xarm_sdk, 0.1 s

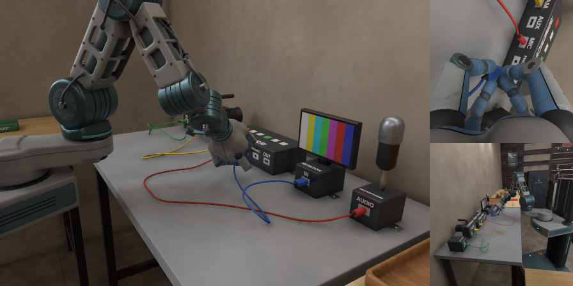R 511 -319 67, 76 14 -64, 58 -60 55, 15, tips 0 -24 157, 11 0 154, 0 10 154, -24 0 156. Base. Camera -237 -788 391, 76 57 -31, 60 -80 0
arm.set_servo_cartesian([510.8, -319.1, 66.9, 139.2, -32.2, 68.5])
arm.set_gripper_position(80)
arm.move_thumb(0.0, -24.5, 156.6)
arm.move_index(11.5, 0.0, 153.7)
arm.move_middle(0.0, 9.6, 153.7)
arm.move_ring(-23.9, 0.0, 156.5)
base.move(0.0, 0.0, 0.0)

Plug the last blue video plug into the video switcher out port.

arm.set_servo_cartesian([514.9, -323.6, 66.3, 139.4, -32.0, 59.3])
arm.set_gripper_position(0)
arm.move_thumb(0.0, -18.3, 153.8)
arm.move_index(7.5, 0.0, 151.6)
arm.move_middle(0.0, 5.0, 151.0)
arm.move_ring(-13.9, -1.0, 152.5)
base.move(-0.1, 0.0, 0.0)
